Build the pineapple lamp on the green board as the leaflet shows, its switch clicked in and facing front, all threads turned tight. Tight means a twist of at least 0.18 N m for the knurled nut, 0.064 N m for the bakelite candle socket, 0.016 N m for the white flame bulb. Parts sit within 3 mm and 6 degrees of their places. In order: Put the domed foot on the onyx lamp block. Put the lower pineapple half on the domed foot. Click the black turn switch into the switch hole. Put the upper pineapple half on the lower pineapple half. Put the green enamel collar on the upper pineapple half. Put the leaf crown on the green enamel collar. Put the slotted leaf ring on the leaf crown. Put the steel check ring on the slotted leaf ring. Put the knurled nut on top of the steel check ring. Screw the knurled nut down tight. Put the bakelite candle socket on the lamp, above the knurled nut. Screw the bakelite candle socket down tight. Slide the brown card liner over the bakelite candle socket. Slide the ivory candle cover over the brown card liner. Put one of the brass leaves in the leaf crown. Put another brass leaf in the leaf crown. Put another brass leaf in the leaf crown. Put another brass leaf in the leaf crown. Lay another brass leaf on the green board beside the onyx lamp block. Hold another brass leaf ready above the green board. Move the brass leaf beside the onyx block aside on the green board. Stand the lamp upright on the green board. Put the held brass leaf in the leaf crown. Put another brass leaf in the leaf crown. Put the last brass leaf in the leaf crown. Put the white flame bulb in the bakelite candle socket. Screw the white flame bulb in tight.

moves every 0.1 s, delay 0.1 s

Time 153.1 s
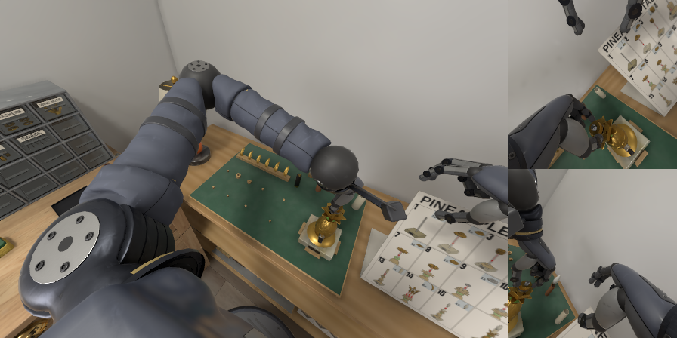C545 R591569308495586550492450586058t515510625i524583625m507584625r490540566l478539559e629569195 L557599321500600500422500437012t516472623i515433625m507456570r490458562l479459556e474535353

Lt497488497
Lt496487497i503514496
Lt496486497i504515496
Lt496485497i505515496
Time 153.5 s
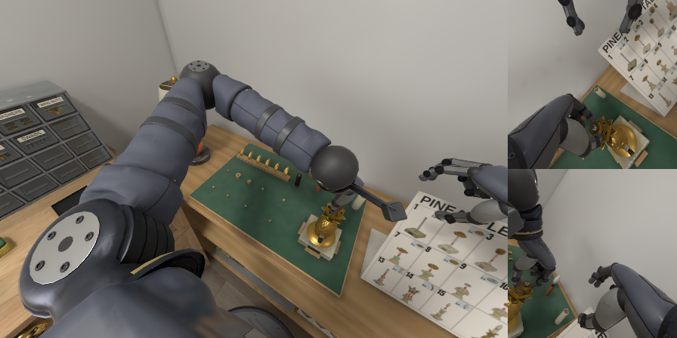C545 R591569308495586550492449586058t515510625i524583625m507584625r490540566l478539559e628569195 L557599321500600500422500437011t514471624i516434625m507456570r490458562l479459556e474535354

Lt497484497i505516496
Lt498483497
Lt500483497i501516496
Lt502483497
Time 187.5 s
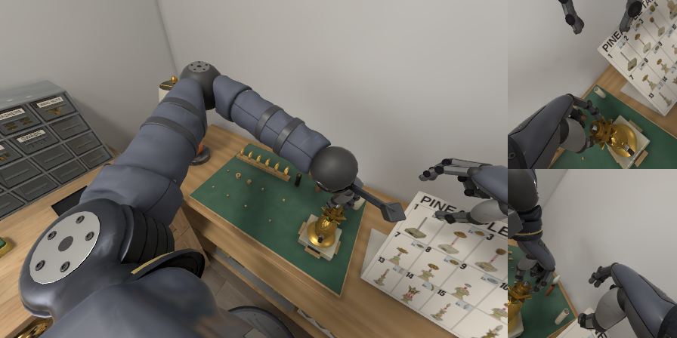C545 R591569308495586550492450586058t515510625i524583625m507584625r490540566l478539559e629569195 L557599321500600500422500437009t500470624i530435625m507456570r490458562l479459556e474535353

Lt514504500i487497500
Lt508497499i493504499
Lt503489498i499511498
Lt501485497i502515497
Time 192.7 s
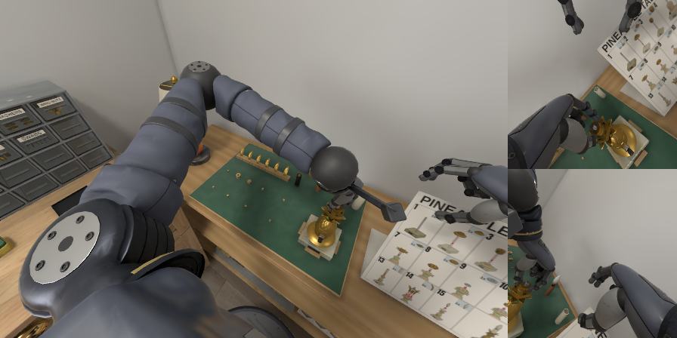C545 R591569308495586550492449586058t515510625i524583625m507584625r490540566l478539559e629569195 L557599321500600500422500437006t504468624i526438626m507456570r490458562l479459556e474535354

L500501501t496498500i503502500
Lt495501500i504498500
Lt496502500i504497500
Lt502505500i499494500
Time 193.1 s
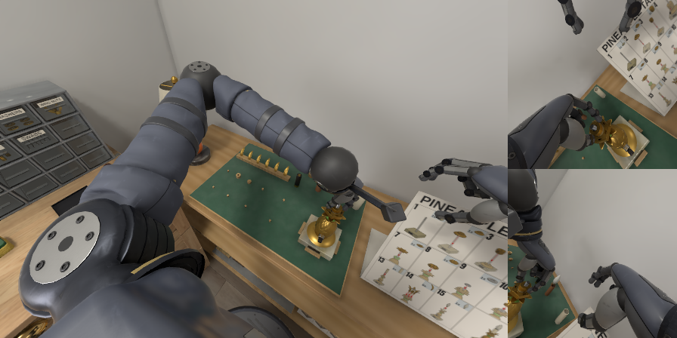C545 R591569308495586550492449586058t515510625i524583625m507584625r490540566l478539559e629569195 L557599321500600501422500437004t498466624i531439625m507456570r490458562l479459556e474535354

Lt510509500i491492500
Lt516509500i485493500
Lt515506500i486495500
Lt509498499i492502499
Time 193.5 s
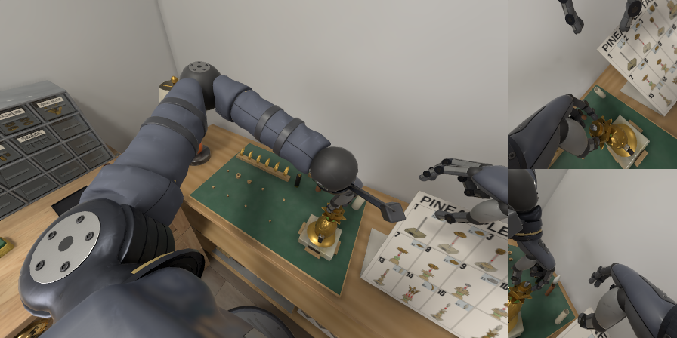C545 R591569308495586550492449586058t515510625i524583625m507584625r490540566l478539559e629569195 L557599321500600500422500437017t511475624i520430626m507456570r490458562l479459556e474535354

Lt504490498i498510498
Lt501485497i501516497
Lt498487497i502515497
Lt497488497
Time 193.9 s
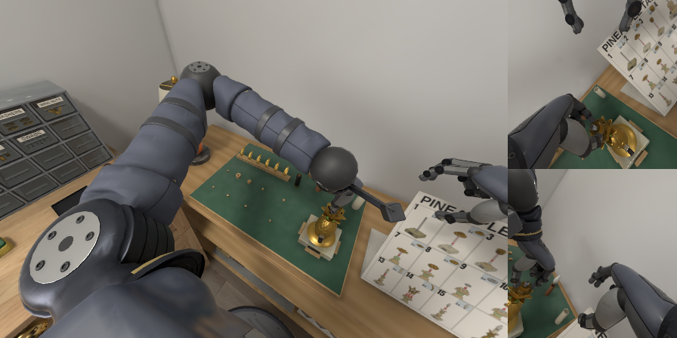C545 R591569308495586550492450586058t515510625i524583625m507584625r490540566l478539559e629569195 L557599321500600500422500437011t516471623i515434625m507456570r490458562l479459556e474535354

Lt497487497i504514496
Lt496486497i504514496
Lt496485497i505515496
Lt496484497i504515496
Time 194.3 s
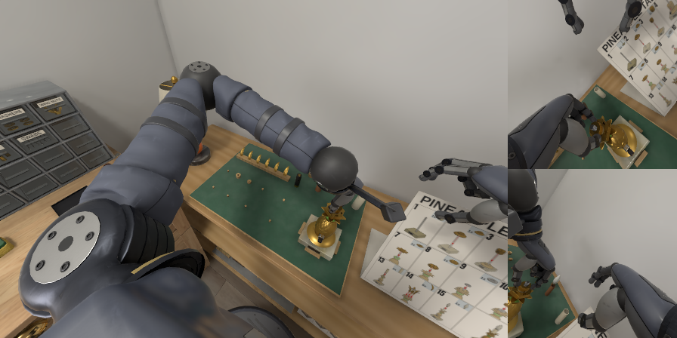C545 R591569308495586550492449586058t515510625i524583625m507584625r490540566l478539559e629569195 L557599321500600500422500437011t512471624i518434625m507456570r490458562l479459556e474535354

Lt498483497i504516496
Lt500483497i502516496
Lt501483497i499516495
Lt496497500i503503500
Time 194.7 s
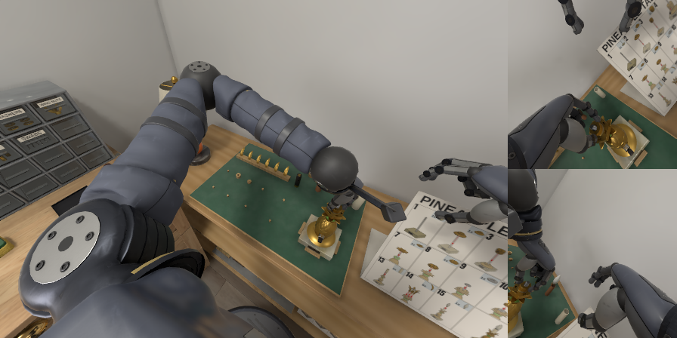C545 R591569308495586550492449586058t515510625i524583625m507584625r490540566l478539559e629569195 L557599321500600500422500437004t504467624i528439626m507456570r490458562l479459556e474535354

Lt495500500i504500500
Lt494501500i504498500
Lt499503499i501496499
Lt507507500i494492500
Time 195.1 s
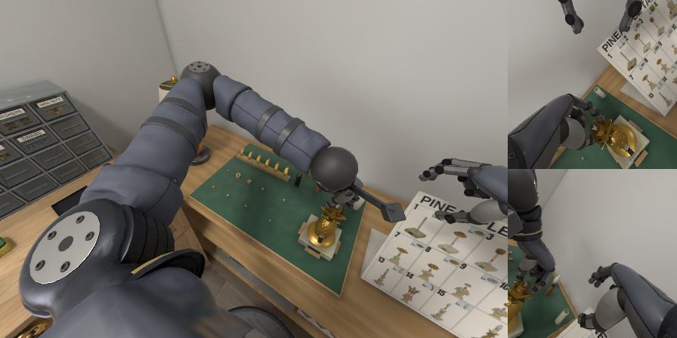C545 R591569308495586550492450586058t515510625i524583625m507584625r490540566l478539559e629569195 L557599321500600500422500437005t497467624i532439625m507456570r490458562l479459556e474535353

Lt515509500i487492500
Lt516507500i484494500
Lt511501499i489500499
Lt506493498i496507499
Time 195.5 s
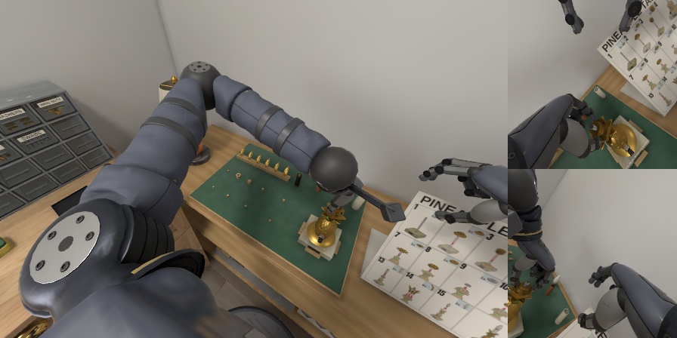C545 R591569308495586550492450586058t515510625i524583625m507584625r490540566l478539559e629569195 L557599321500600500422500437017t513475624i517430625m507456570r490458562l479459556e474535354

Lt502487497i501513498
Lt501486497i502515497
Lt498487497
Lt497488497i503514496
Lt496487497i504514496
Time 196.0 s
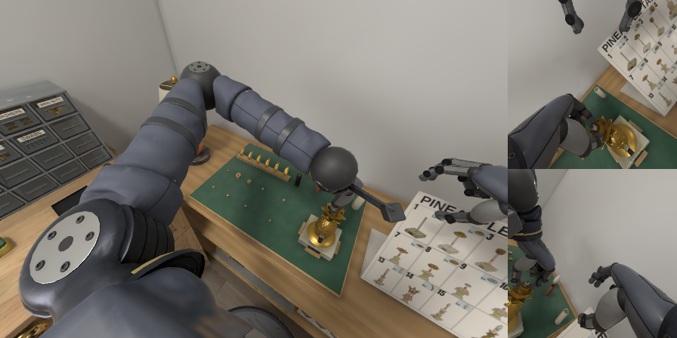C545 R591569308495586550492449586058t515510625i524583625m507584625r490540566l478539559e629569195 L557599321500600500422500437011t516471623i515434625m507456570r490458562l479459556e474535354

Lt496486497i505515496
Lt495485497i504515496
Lt496484497i504516496
Lt497483497i503516496
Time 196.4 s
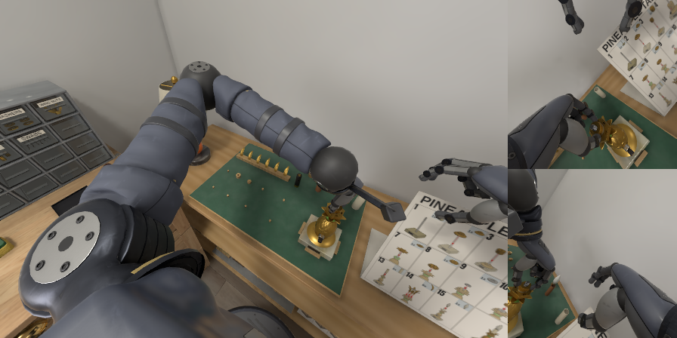C545 R591569308495586550492449586058t515510625i524583625m507584625r490540566l478539559e629569195 L557599321500600500422500437010t511470624i521435625m507456570r490458562l479459556e474535354

Lt498482497i501516496
Li498515496
Lt492497499i503500500
Lt491500499i505497500
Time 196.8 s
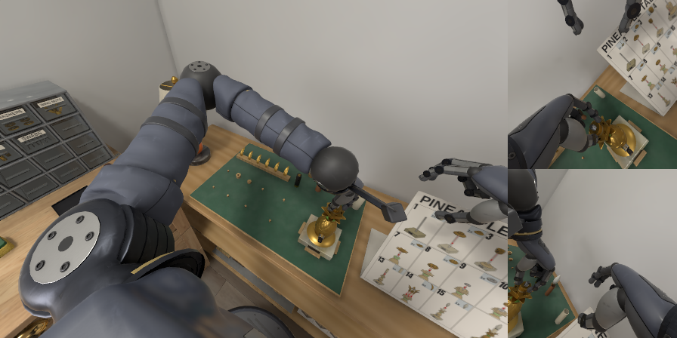C545 R591569308495586550492449586058t515510625i524583625m507584625r490540566l478539559e629569195 L557599321500600500422500437004t506468625i528441625m507456570r490458562l479459556e474535354

Lt493501499i504495500
Lt502505500i497493500
Lt511508500i489492500
Lt516508500i484493500
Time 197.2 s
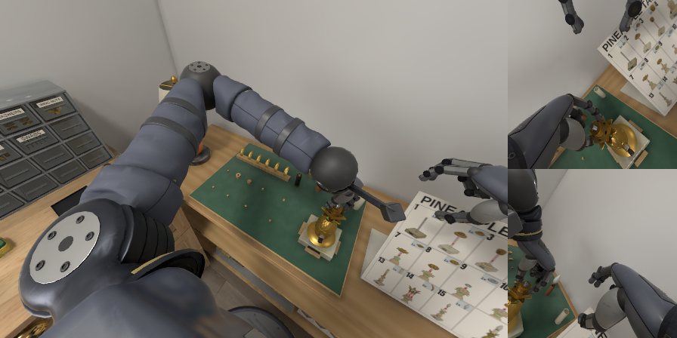C546 R591569308495586550492450586058t515510625i524583625m507584625r490540566l478539559e629569195 L557599321500600500422500437008t498469624i531436625m507456570r490458562l479459556e474535353

Lt514504499i487497500
Lt509497499i494504499
Lt504489498i500512498
Lt501485497i502516497
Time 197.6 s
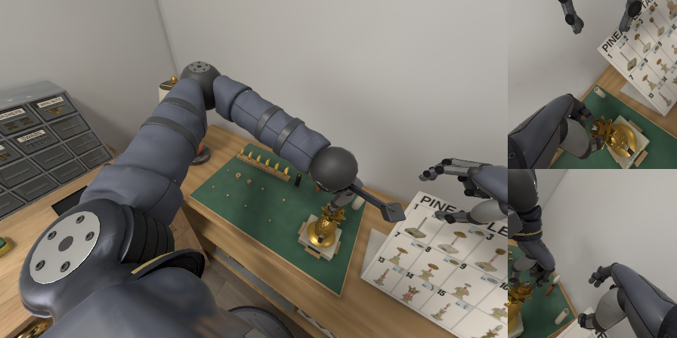C545 R591569308495586550492450586058t515510625i524583625m507584625r490540566l478539559e629569195 L557599321500600500422500437016t516474624i515431625m507456570r490458562l479459556e474535354

Lt497487497i502514497
hold
Lt496487497i503514496
Lt496486497i504514496
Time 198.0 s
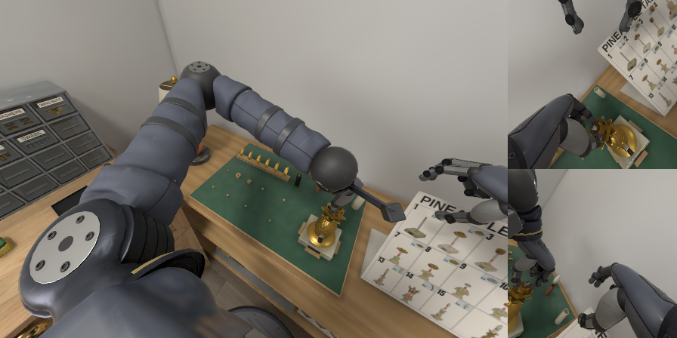C545 R591569308495586550492449586058t515510625i524583625m507584625r490540566l478539559e629569195 L557599321500600500422500437011t515471624i515434625m507456570r490458562l479459556e474535354

Lt495485497i505515496
Lt495484497i505516496
Lt495483496i504517495
Lt496482496i502517495
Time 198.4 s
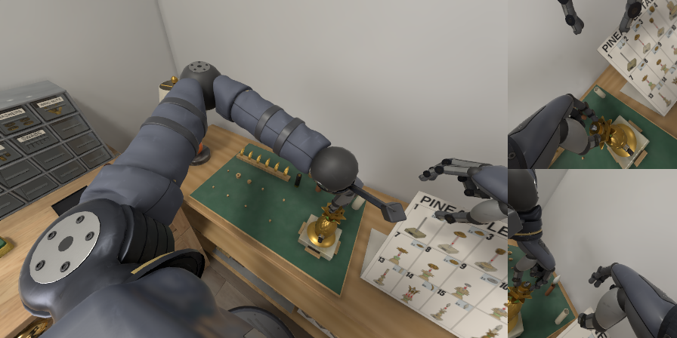C545 R591569308495586550492449586058t515510625i524583625m507584625r490540566l478539559e629569195 L557599321500600500422500437009t511470625i523436626m507456570r490458562l479459556e474535354

hold
Lt491496499i504501500
Lt489499499i505497501
Lt490500499i505495501
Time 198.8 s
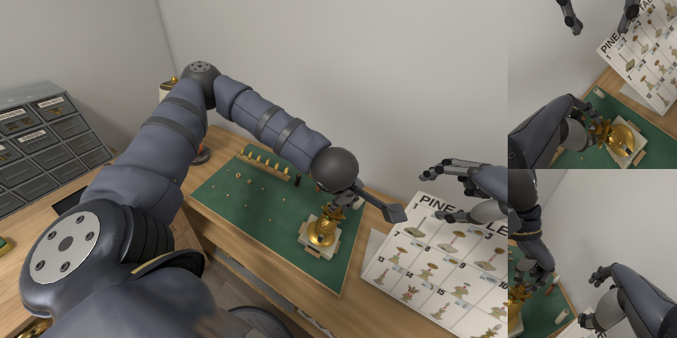C545 R591569308495586550492449586058t515510625i524583625m507584625r490540566l478539559e629569195 L557599320500600500422500437004t503468625i529442624m507456570r490458562l479459556e474535354

Lt499503499i500494500
Lt508507500i492492500
Lt515509500i486492500
Lt516507500i485494500
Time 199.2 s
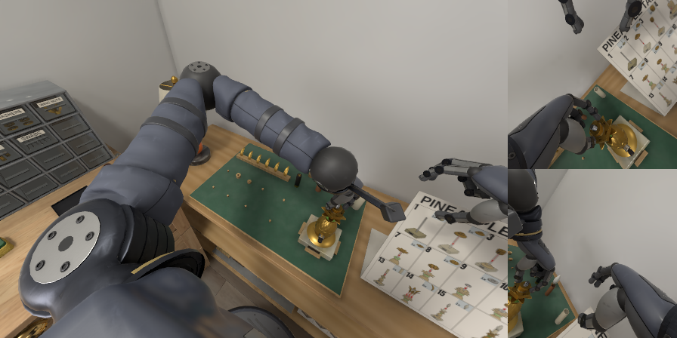C545 R591569308495586550492450586058t515510625i524583625m507584625r490540566l478539559e629569195 L557599321500600500422500437012t503471624i526433625m507456570r490458562l479459556e474535354

Lt511500499i491501499
Lt505492498i497509498
Lt501485497i501515497
Lt498486497i503515497
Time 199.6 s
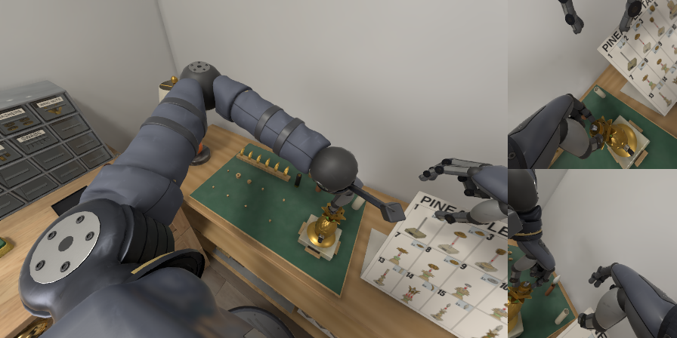C545 R591569308495586550492450586058t515510625i524583625m507584625r490540566l478539559e629569195 L557599321500600500422500437012t516472623i515433624m507456570r490458562l479459556e474535353

Li502514497
Lt497487497i503514497
Lt497487497i504514496
Lt496486497i505515496
Lt495484497i505515496
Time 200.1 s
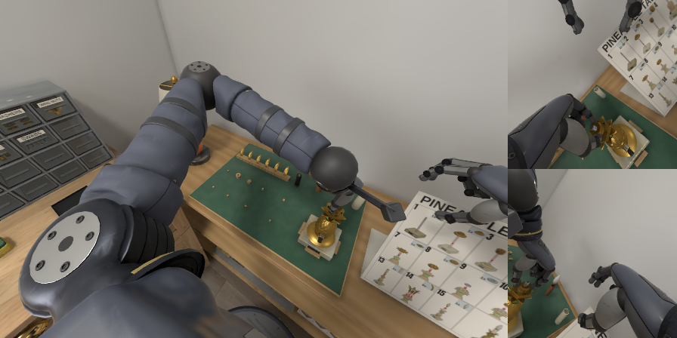C545 R591569308495586550492449586058t515510625i524583625m507584625r490540566l478539559e629569195 L557599321500600500422500437011t515471624i517434625m507456570r490458562l479459556e474535354

Lt494483497i504516496
Lt495483497i502516496
Lt496483497i500515496
Lt490496498i504501500
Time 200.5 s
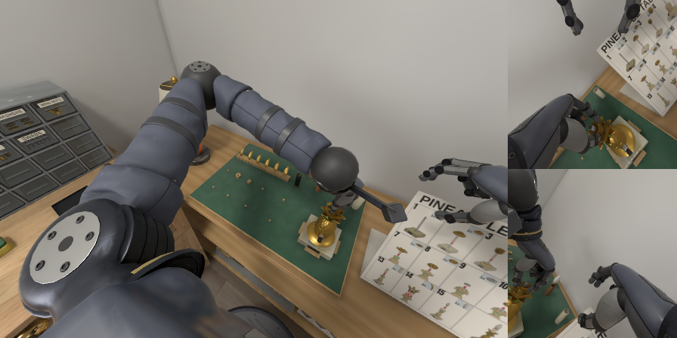C545 R591569308495586550492449586058t515510625i524583625m507584625r490540566l478539559e629569196 L557599320500600500422500437006t510469625i526440625m507456570r490458562l479459556e474535354

Lt489498499i505496501
Lt488500498i506494501
Lt496501499i503494500
Lt504506500i496493500
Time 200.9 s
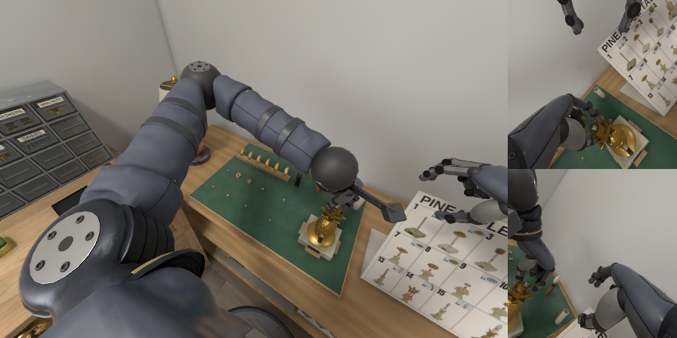C545 R591569308495586550492449586058t515510625i524583625m507584625r490540566l478539559e629569195 L557599321500600500422500437004t500467624i530440625m507456570r490458562l479459556e474535354

Lt512509500i488492500
Lt517507500i484493500
Lt513503499i488498500
Lt507495499i494505499
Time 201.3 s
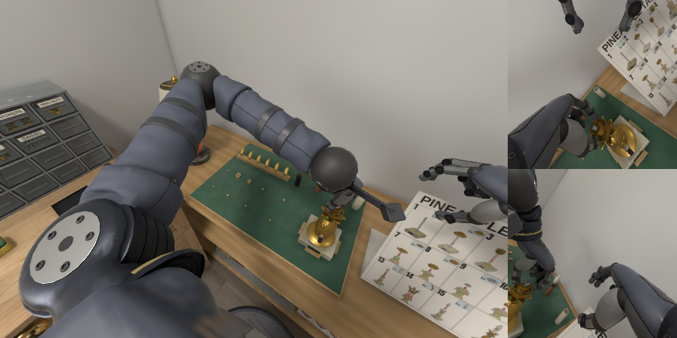C545 R591569308495586550492449586058t515510625i524583625m507584625r490540566l478539559e629569195 L557599321500600500422500437016t510475624i521430625m507456570r490458562l479459556e474535354

Lt502488498i500513498
Lt501485497i502516497
Lt497487497
hold
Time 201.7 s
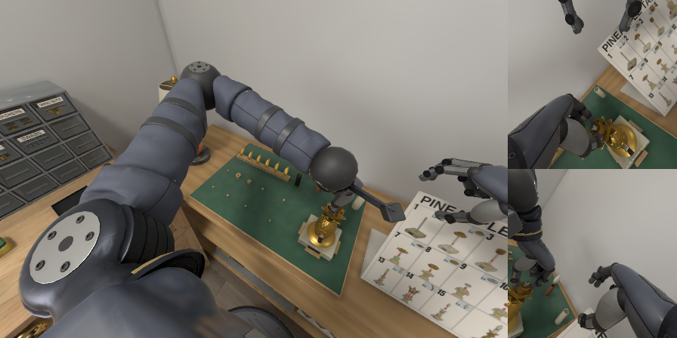C545 R591569308495586550492450586058t515510625i524583625m507584625r490540566l478539559e629569195 L557599321500600500422500437011t516471623i515434625m507456570r490458562l479459556e474535354

Lt497487497i504514496
Lt496486497i505515496
Lt495485497i505515496
Lt495484497i505516496
